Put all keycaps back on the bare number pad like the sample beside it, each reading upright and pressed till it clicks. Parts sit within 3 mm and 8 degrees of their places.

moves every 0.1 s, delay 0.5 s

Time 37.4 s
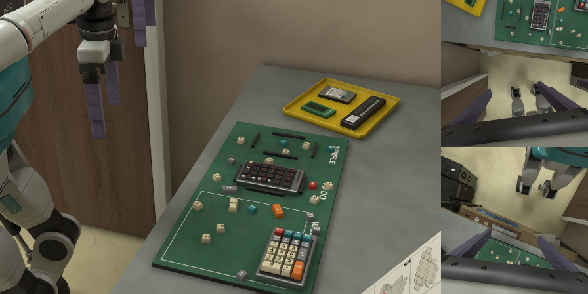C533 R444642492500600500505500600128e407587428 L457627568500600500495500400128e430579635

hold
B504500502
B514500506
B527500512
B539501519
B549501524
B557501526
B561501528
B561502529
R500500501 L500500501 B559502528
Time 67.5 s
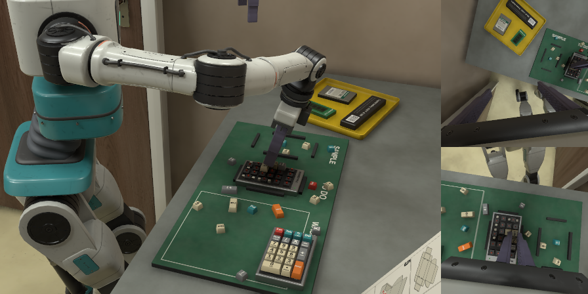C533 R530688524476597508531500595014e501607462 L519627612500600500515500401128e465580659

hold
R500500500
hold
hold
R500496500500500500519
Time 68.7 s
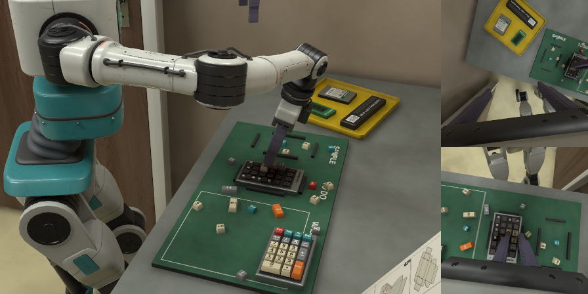C533 R529686522475597508530500595024e500605460 L520628612500600500515500401128e465580659

R470504461499493501500e473497469
R473508465499493501500e474500473
R481511476500495501500e482504483
R489513486500497501500
R496510494
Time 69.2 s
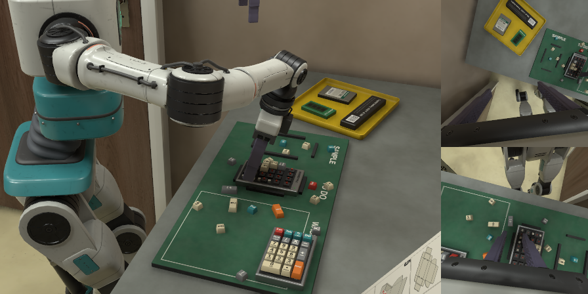C533 R514685503476597505519499598043e487605440 L520627611500600500515500401128e465580659

R499505499499499500500
hold
R500500500
hold
hold
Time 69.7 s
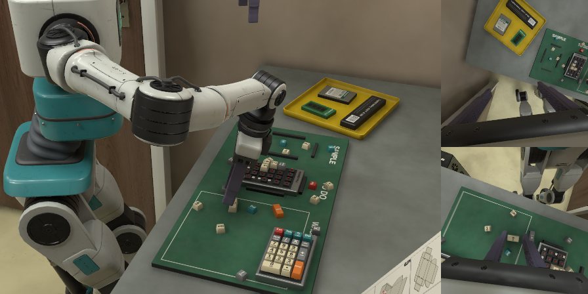C533 R505690492475597503511500599043e479606432 L520627612500600500515500401128e465580659

R500506500
R500511500500500500482
R500508500
R500502500
hold
hold
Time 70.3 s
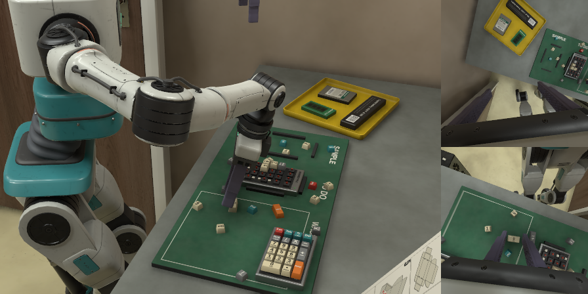C533 R505691492475597502510500599043e479606432 L520627612500600500515500401128e465580659

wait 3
R500494500
R500488500500502500500
R501487502500509500500
R502489504500518500500
R503490509500530501500
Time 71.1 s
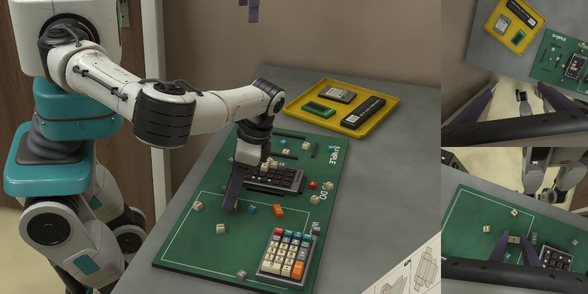C533 R505693492475597502510500599033e479607432 L520627612500600500515500401128e465580659

R505489514501541500500
R506490518501545500500e491496494
R507493519500545500500
R509495519500546500500
R510496519500546500500
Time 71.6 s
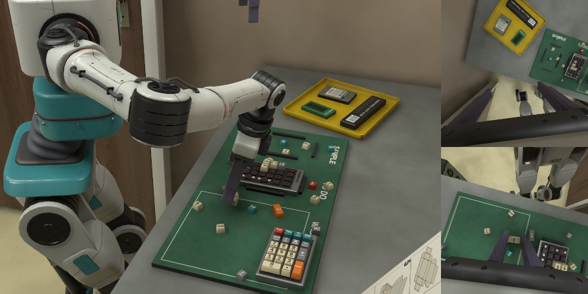C533 R506688493476597507530500596033e477606430 L520627612500600500515500401128e465580659

R509498518501546500500
R510499518501546500500e500497500
R510499517500546500500e505495503
R510499516500546500500e510496508
R509500516500546500500e514497511
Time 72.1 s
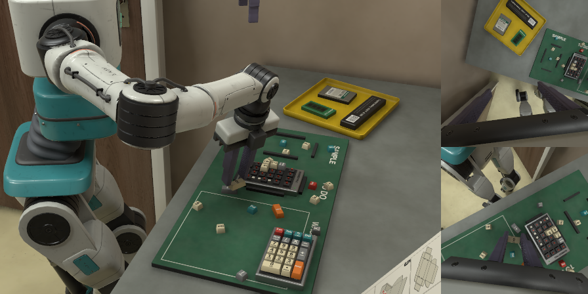C533 R510684503489597523591500541033e473605428 L520628612500600500515500401128e465580659

R509500515500547500500e518497514
R509500514500547500500e523496521
R508500513500546500500
R508500513500546500500
R507500513501546500500
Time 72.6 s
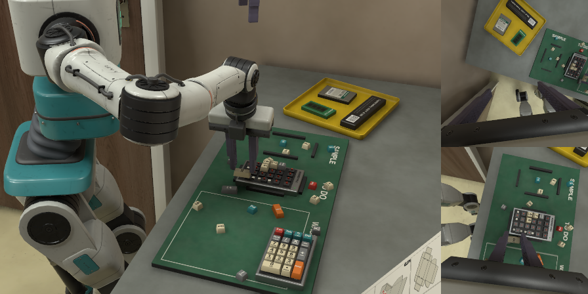C533 R515683512511597523590500457033e477603431 L520628612500600500515500401128e465580659

R506500512500544500500e525498534
R505500511500539499500e521497532
R503500509500530499500
R502500506500520500500
R501502503500510500500
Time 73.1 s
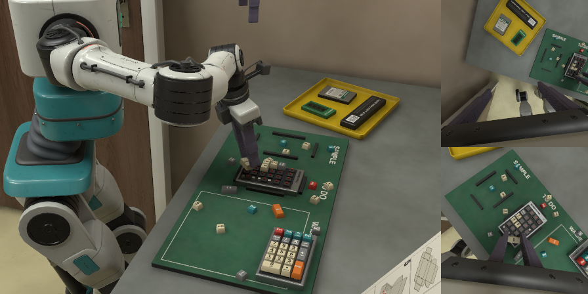C533 R520683520525597507526500403033e491602445 L520627612500600500515500401128e465580659

R500504501501503500500
hold
R500502500
R500501500
hold
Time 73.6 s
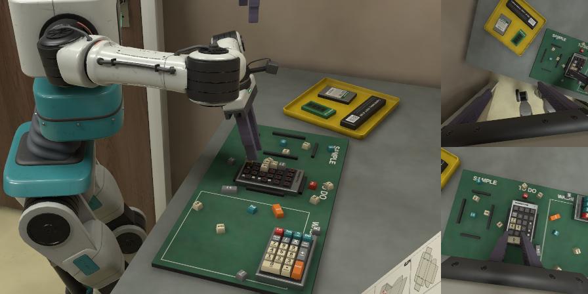C533 R522683524525597492470500405033e498602457 L520627612500600500515500401128e465580659

hold
R500504501
R499508501
R499508501
R500507500500500500490
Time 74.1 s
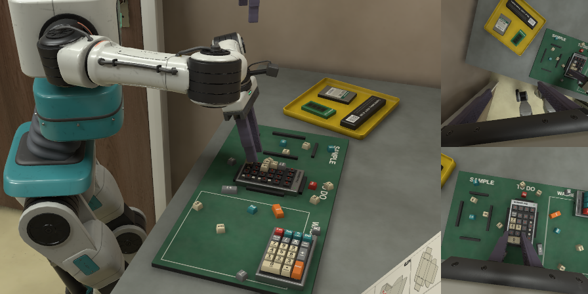C533 R522685524525597493469500405033e498602456 L520627612500600500515500401128e465580659

R500507500
R500508500
R500510500
R500512500
R500513500
hold
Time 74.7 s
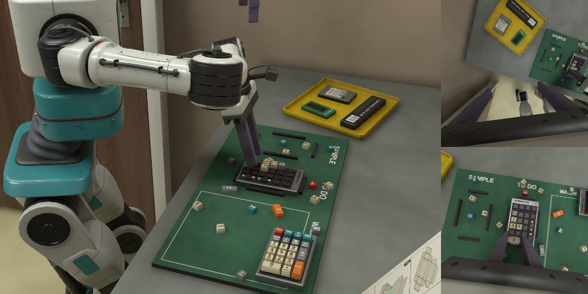C533 R522688525525597492469500405033e499604457 L520627612500600500515500401128e465580659

hold
hold
hold
R500506500
R500502500500500501510
R500501500
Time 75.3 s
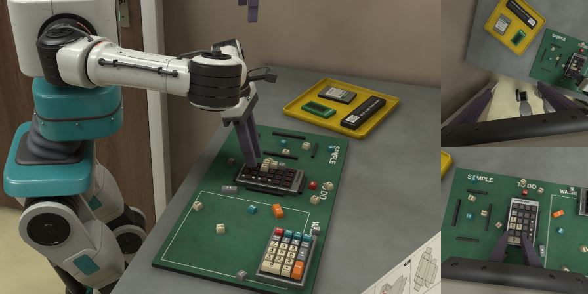C533 R522688525525596492469500405033e499605457 L519627611500600500515500401128e465580659

hold
R500500500
hold
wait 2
R500496500500500500481
R500493499500499500500
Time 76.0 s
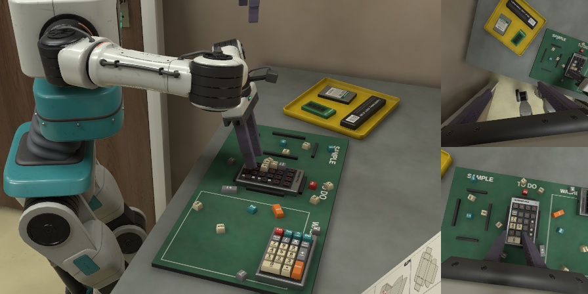C533 R522688525524597492469500405043e499605457 L520627612500600500515500401128e465580659

R500492490500492500500
R501494480500483500500
R501497468500471500500e471494456
R500498460500462500500
R499499459500460500500
R498501460500460500500
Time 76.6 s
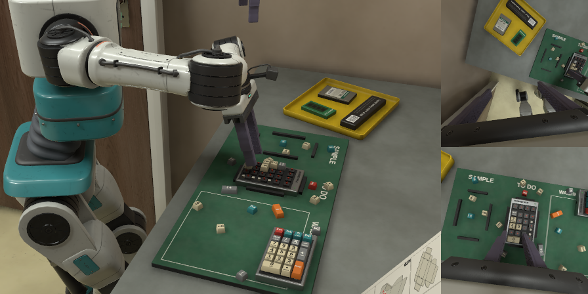C533 R522686523525597493474500403043e497603455 L520628612500600500515500401128e465580659

R498504461500461500500
R499507461499463500500
R498511471499470500500
R498514483499479500500
R500511493499489500500
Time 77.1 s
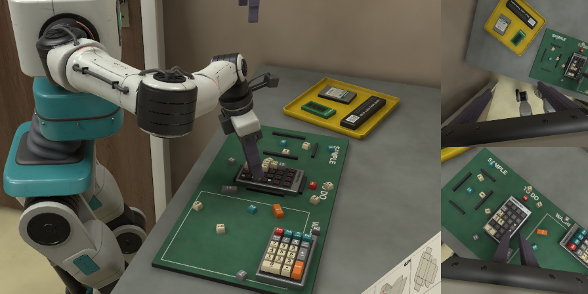C533 R521685503524597510539500408024e475604429 L520627611500600500515500401128e465580659

R500505497500496500500
R500502500
hold
hold
hold
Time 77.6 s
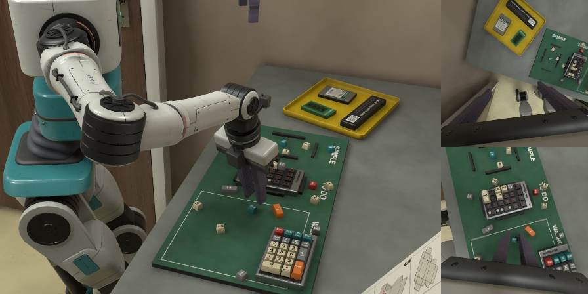C533 R521690490517597520576500435024e462607421 L520627612500600500515500401128e465580659

R499506500
R499511500500500500484
R500508500
hold
hold
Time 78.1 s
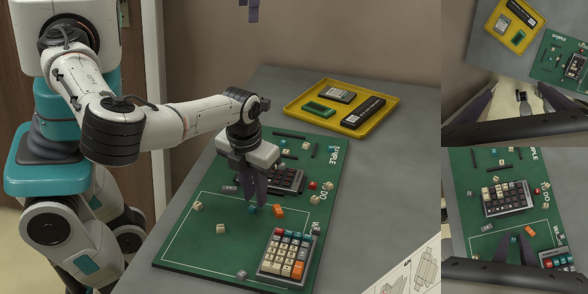C533 R521691490517597520577500436024e462607421 L520627612500600500515500401128e465580659

hold
hold
hold
hold
R500494500
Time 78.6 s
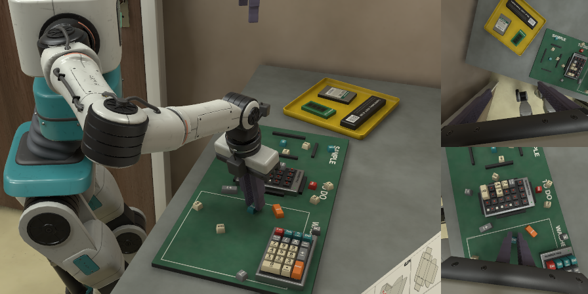C533 R520694490516597520577500436014e462608421 L520627612500600500515500401128e465580659

R501487500500502500500
R503483502500509500500e501493502
R507483504500517500500
R516484511499528500500
R523487517499538501500
R528492520500542500500
R528497520500542499500
R526499520500540499500e539493535
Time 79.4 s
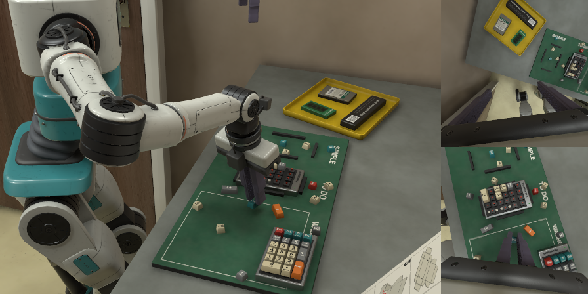C533 R521688490518596519570500429014e463606422 L520627611500600500515500401128e465580659

R524500519501537499500e535493537
R519500515501529500500
R512500510500519500500
R506502505500509499500
R502504501
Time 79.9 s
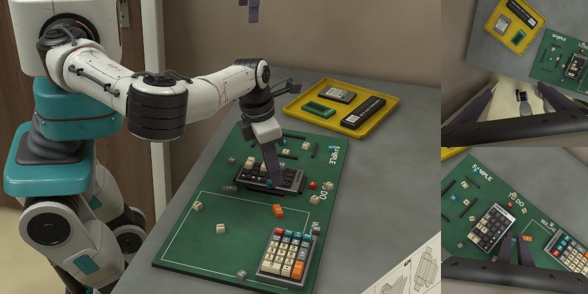C533 R535683500525597501507500400014e484602437 L520627611500600500515500401128e465580659

R500503499
hold
R500501500
hold
R500500500
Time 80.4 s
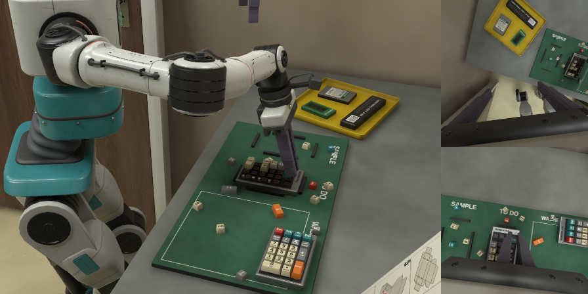C533 R542684506525597492469500405014e492601446 L520628612500600500515500401128e465580659

hold
hold
hold
R500504500
R500509499
